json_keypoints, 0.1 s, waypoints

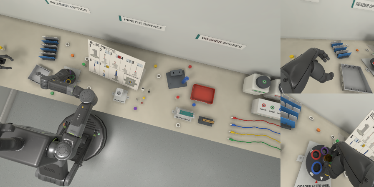R 484 52 67, -1 1 -100, 95 -30 -1, 10, tips 17 29 106, 18 65 107, 7 44 63, -10 41 56, -22 41 51. L 458 442 142, 14 -66 -74, -98 -20 0, 46, tips 15 -16 124, 23 -77 125, 6 -77 125, -10 -40 66, -21 -39 59. Base. Camera 274 -586 1357, 18 4 -98, 26 -97 0
{"right": {"points": [485.5, 50.8, 186.5, 469.8, 56.4, 66.7, 498.8, 47.4, 66.3], "thumb": [17.3, 29.2, 105.8], "index": [17.6, 64.7, 107.3], "middle": [6.6, 44.2, 63.1], "ring": [-10.3, 41.4, 56.3], "little": [-21.7, 41.3, 51.0]}, "left": {"points": [441.7, 520.4, 231.3, 425.8, 435.1, 142.1, 490.2, 448.1, 142.4], "thumb": [15.0, -16.3, 124.1], "index": [23.5, -76.8, 124.9], "middle": [6.1, -77.3, 125.4], "ring": [-10.0, -40.3, 65.6], "little": [-21.3, -38.8, 59.5]}, "base": [0.0, 0.0, 0.000]}

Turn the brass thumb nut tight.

{"right": {"points": [484.5, 52.9, 187.5, 475.0, 58.3, 67.6, 492.0, 47.8, 67.4], "thumb": [19.5, 45.2, 98.4], "index": [21.5, 48.1, 98.0], "middle": [6.6, 44.3, 63.0], "ring": [-10.2, 43.4, 55.4], "little": [-21.3, 41.3, 50.8]}, "left": {"points": [441.2, 520.0, 231.7, 425.4, 434.7, 142.6, 489.6, 447.7, 142.8], "thumb": [15.0, -15.8, 124.1], "index": [24.4, -76.9, 124.9], "middle": [6.0, -77.8, 124.9], "ring": [-10.2, -40.5, 64.8], "little": [-21.0, -38.8, 59.5]}, "base": [0.0, -0.2, 0.000]}
